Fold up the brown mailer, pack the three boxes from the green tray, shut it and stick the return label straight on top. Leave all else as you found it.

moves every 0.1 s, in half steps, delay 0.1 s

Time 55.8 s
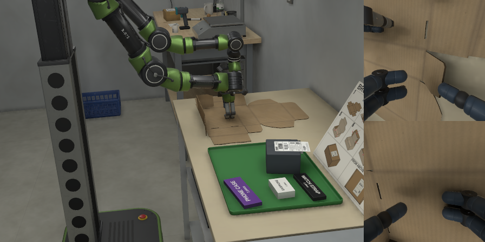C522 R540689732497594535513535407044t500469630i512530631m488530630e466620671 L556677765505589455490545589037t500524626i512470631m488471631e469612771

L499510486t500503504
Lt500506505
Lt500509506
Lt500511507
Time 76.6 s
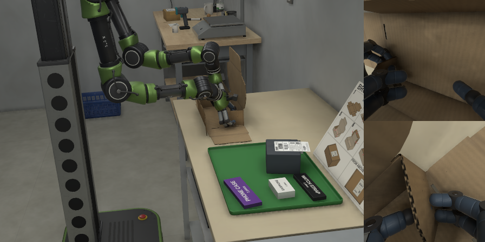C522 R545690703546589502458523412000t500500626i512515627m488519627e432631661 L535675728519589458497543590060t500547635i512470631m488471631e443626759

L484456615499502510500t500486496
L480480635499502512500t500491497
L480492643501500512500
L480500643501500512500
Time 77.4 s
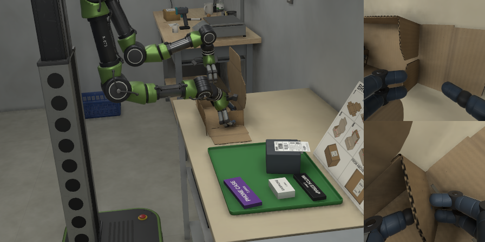C522 R545690703546589502458523412000t500500626i512515627m488519627e432631661 L527670774508590456492544589043t500531629i512470631m488471631e440627771

L507570595497500508500
L505554569499500506500
L506530537500500504500
hold
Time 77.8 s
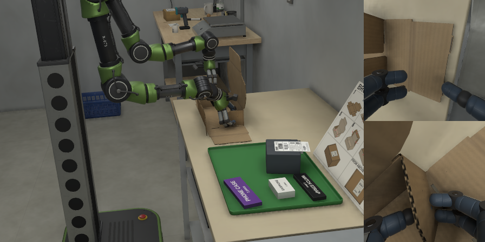C522 R545690703546589502458523412000t500500626i512515627m488519627e432631661 L527681791503588454491547588043t500531629i512470631m488471631e445625777

hold
hold
hold
hold
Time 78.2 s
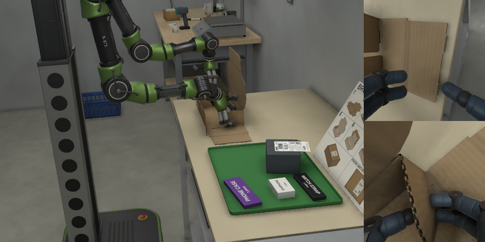C522 R545690703546589502458523412000t500500626i512515627m488519627e432631661 L527682792503588453490547588043t500531629i512470631m488471631e445624778

L506504497
L508504497
hold
hold
hold
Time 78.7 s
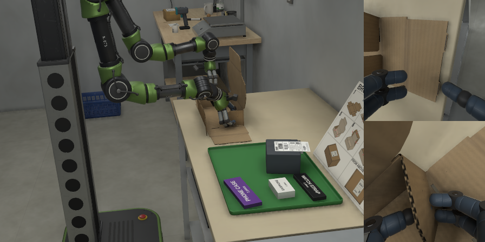C522 R545690703546589502458523412000t500500626i512515627m488519627e432631661 L528682792503588454490547588043t500531629i512470631m488471631e446624778

L505510494502500500500
L505518490
L505528486504498498500
L505532486504498498500
L505530486504498498500
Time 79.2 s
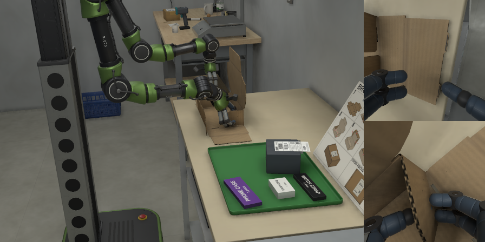C522 R545690703546589502458523412000t500500626i512515627m488519627e432631661 L528684791504589454490546588043t500531629i512470631m488471631e445624777

L505524490
L505518490
L505514490502500500500
L505510486
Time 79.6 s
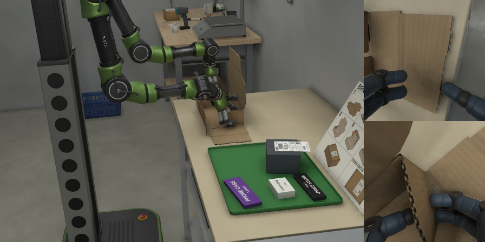C522 R545690703546589502458523412000t500500626i512515627m488519627e432631661 L528688789505590456490544589043t500531629i512470631m488471631e445625776

L506506484
L506504482
L504504482
hold
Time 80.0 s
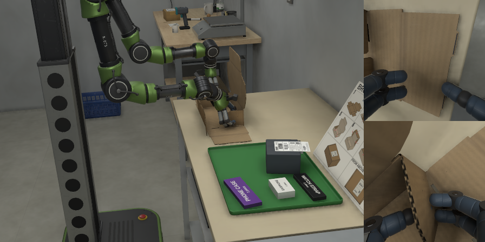C522 R545690703546589502458523412000t500500626i512515627m488519627e432630661 L529689787505590457490543590044t500531629i512470631m488471631e445625776

hold
L503502494494500501500t500497501
L502496496492500501500
L502492496492500499500
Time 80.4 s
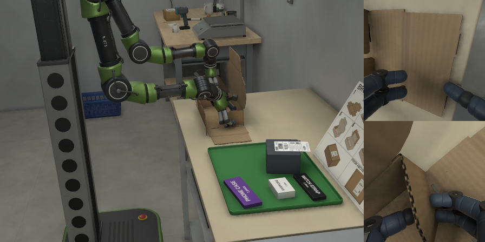C522 R545690703546589502458523412000t500500626i512515627m488520627e432630661 L529689786505590457490543590046t500533629i512470631m488471631e445625775

L503488494t500495500
L505484492
L505482490498500502500t500494499
L505482488t500494498
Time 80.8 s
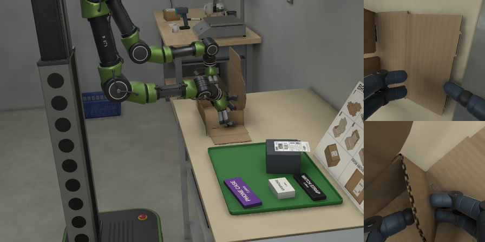C522 R545690703546589501458523412000t500500626i512515627m488520627e432631661 L529686786506589454490546588046t500534631i512470631m488471631e444625776

L505480486t500493498
L504480482
L504480480t500493498
L504480476t500492498
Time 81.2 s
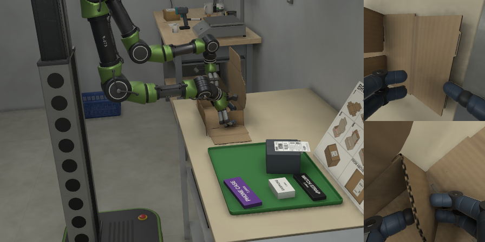C522 R545690703546589502458523412000t500500626i512515627m488520627e432630661 L529682786505589454490546588046t500533630i512470631m488471631e445625776

L507480475t500492498
L507482471t500492498
L507484471
L505492474
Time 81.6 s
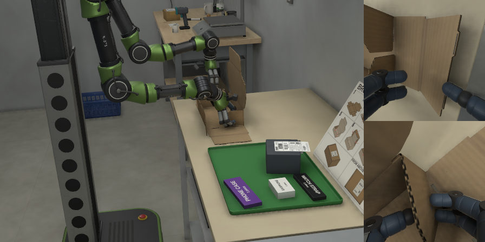C522 R545690703546589502458523412000t500500626i512515627m488520627e432630661 L529678783506589454490546588044t500531629i512470631m488471631e445625775

hold
hold
Lt500499501
Lt500500502
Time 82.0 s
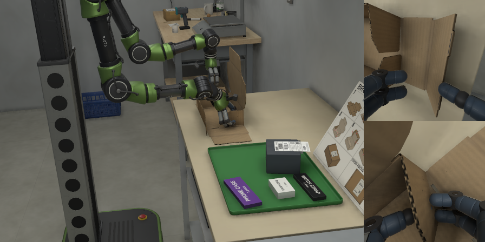C522 R545690703546589502458523412000t500500626i512515627m488520627e432630661 L529676781506589454490546588038t500526627i512470631m488471631e445625774

Lt500502503
L505508492
L504506502t500503503
L501506512
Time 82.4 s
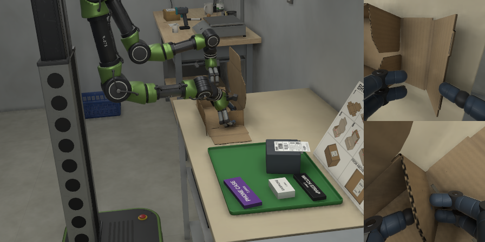C522 R545690703546589502458523412000t500500626i512515627m488520627e432630661 L529675781506589454490546588040t500528628i512470631m488471631e445625774

L500518520506500501500t500502502
L501534526516500502500t500501500
L501550528524500502500t500501499
L501558528530500505500
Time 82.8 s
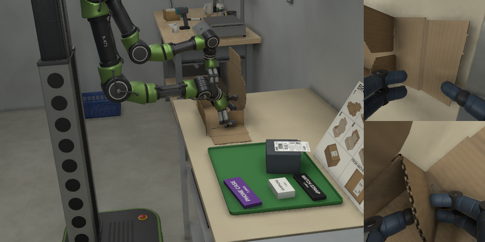C522 R545690703546589502458523412000t500500626i512515627m488519627e432631661 L529678785505590457490543590043t500530631i512470631m488471631e444625775

L500558518530500505500
L504552504526500503500
L505538490516500502500
L506524482
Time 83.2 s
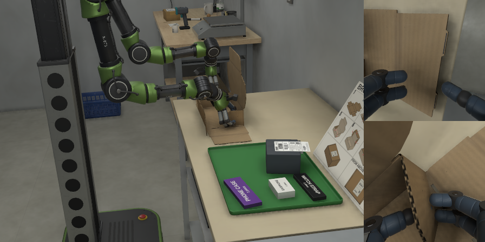C522 R546690703546589502458523412000t500500626i512515627m488519627e432631661 L528688789503596473489527596043t500531630i512470631m488471631e445625773

L506510479498500500500
L507502475494500499500
L505498474488500499500
L507496475486500499500
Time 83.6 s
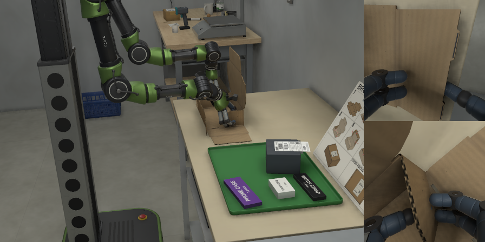C522 R545690703546589502458523412000t500500626i512515627m488519627e432630661 L529690786503597474489526596043t500531629i512470631m488471631e445625772

L506486479488500499500
L506474482490500499500
L506464482
L506456482494500501500
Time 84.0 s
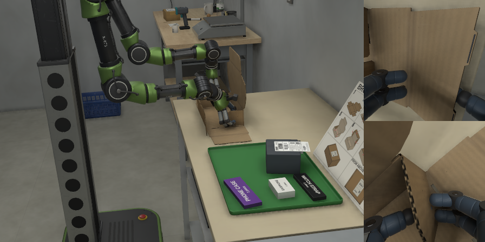C522 R546690703546589502458523412000t500500626i512515627m488520627e432630661 L529688782504594467489533594044t500531630i512470631m488471631e444625772

L506450477492500501500
L509444473490500499500
L507440467488500499500
L508438461486500499500
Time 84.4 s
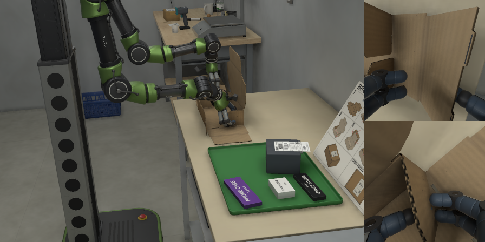C522 R546690703546589502458523412000t500500626i512515627m488519627e432631661 L529679778504593463489538592044t500532630i512470631m488471631e444625772

L509438451484500500500
L512442445482500500500t500498499
L512448439480502500500
L511454435478502498500
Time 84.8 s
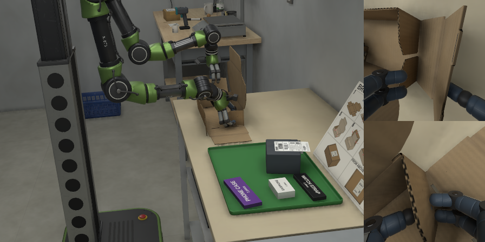C522 R546690703546589502458523412000t500500626i512515627m488519627e432630661 L530667770506589454490546588044t500532630i512470631m488471631e446625771

L511462431480500498500
L511470431482500498500
L513480433484500500500
L511492431484502500500t500493500
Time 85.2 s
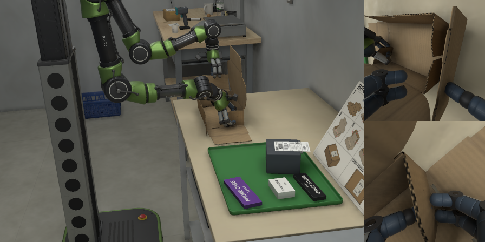C522 R546690703546589501458523412000t500501626i512515628m488520626e432630661 L532659760507583445490556583048t500536629i512470631m488471631e447624771

L508502441t500491501
L507510450t500490500
Lt500492500
hold
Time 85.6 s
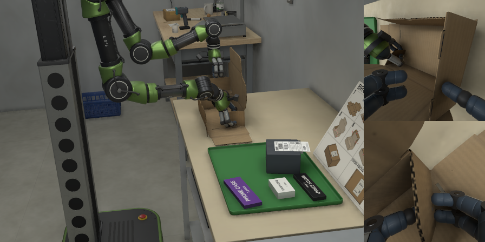C522 R546690703545589502458523412000t500501627i512517628m488518626e433630661 L533657751507580440491560579042t500529629i512470631m488471631e448624769

hold
Lt500500501
hold
L500502500t500502500
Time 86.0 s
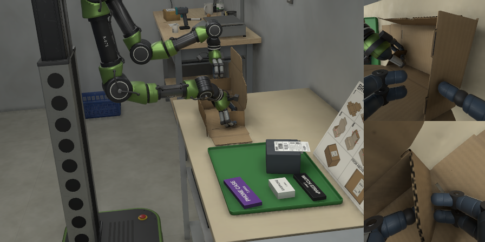C522 R546690703545589501458522412000t500501627i512516629m488518626e433630661 L533658751507579439491561578039t500526629i512470631m488471631e448624769

L500502502t500503500
Lt500503500
Lt500503500
hold
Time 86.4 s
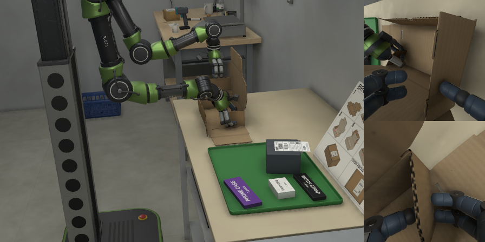C522 R546690703545589501458522412000t500501627i512516629m488518627e433630661 L533658751507579439491561578042t500529630i512470631m488471631e448624769

hold
Lt500501500
L501500508500500498500
L499492532497500494500
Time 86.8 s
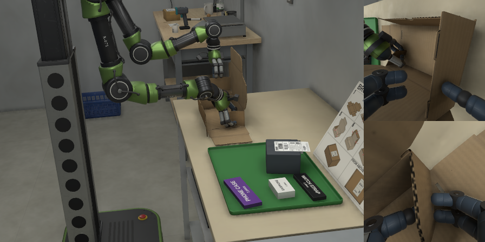C522 R546690703545589501458522412000t500501627i512516629m488518627e433630661 L533658751507579439491561578044t500531630i512470631m488471631e448624769

L495484566495500489500
L494476600492500483500
L490482622489500485500t500499500
L487508631488500495500
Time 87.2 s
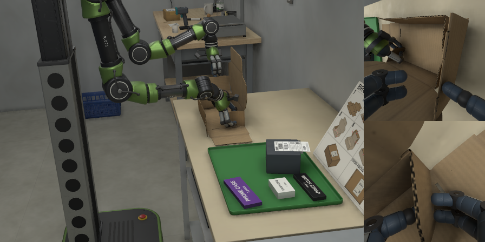C522 R546690703545589501458522412000t500501627i512516629m488518627e433630661 L532655761511577437495564577044t500532630i512470631m488471631e445625772

L487538629489500507500
L488564621491500513500
L487584605495500514500
L492606578499500510500
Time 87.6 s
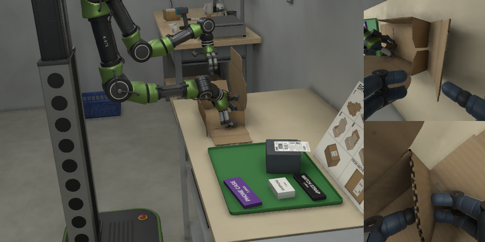C522 R546690703545589501458522412000t500501627i512516629m488518627e433630661 L529659784511572431495570572043t500531630i512470631m488471631e445624780

L495616546505500507500
L498602516510500503500
L500574498
L503540494
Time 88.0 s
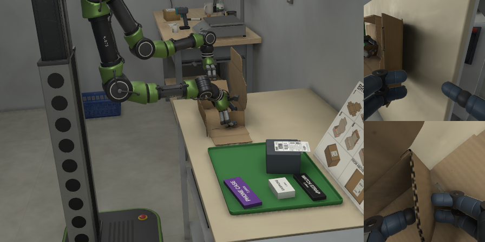C522 R546690703545589501458522412000t500501627i512517629m488518627e433630661 L527678795507572431492569572043t500531630i512470631m488471631e447623784

L502516496504498500500
hold
hold
hold
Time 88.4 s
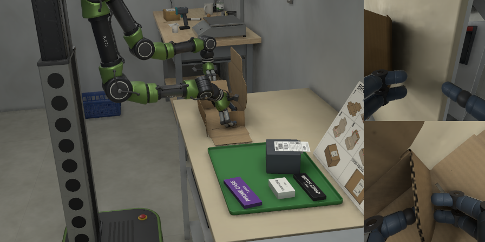C522 R546690703545589501458522412000t500501627i512516629m488518627e433630661 L527683795508574433491567574043t500531630i512470631m488471631e447623784

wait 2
L502500496
hold
L502500496
hold
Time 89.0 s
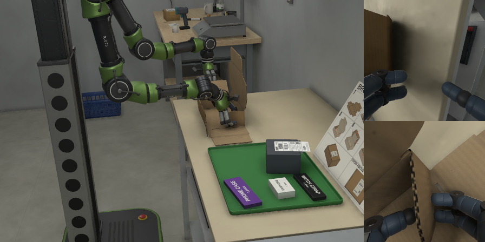C522 R546690703545589501458522412000t500501627i512516629m488518627e433630661 L527683794508574433491567574043t500531630i512470631m488471631e447623783

hold
L505502486498502500500
L511502475
L514500459494502497500
L517496449492502495500
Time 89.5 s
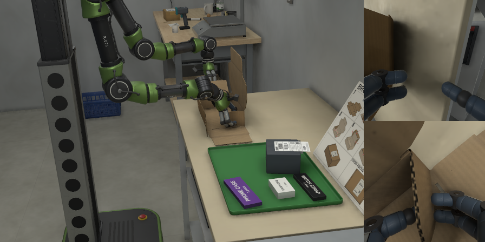C522 R546690703545589501458522412000t500501627i512516629m488518627e433630661 L528683792507574433492568573043t500531630i512470631m488471631e447623783

L514488443491502491500
L512478445491502489500
L509474447489500487500
L510474445487500489500
